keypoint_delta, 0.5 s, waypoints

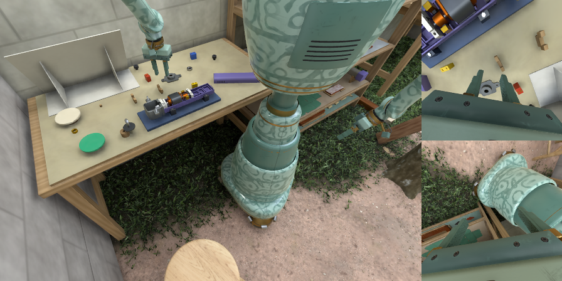R 632 764 663, -45 89 10, -76 -32 -56, 110. L -226 534 838, 0 100 0, -98 0 18, 37. Base. Camera 1408, -1 77 64, 100 1 0

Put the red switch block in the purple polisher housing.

R500501500 L432519562502501467495501532 B500500500
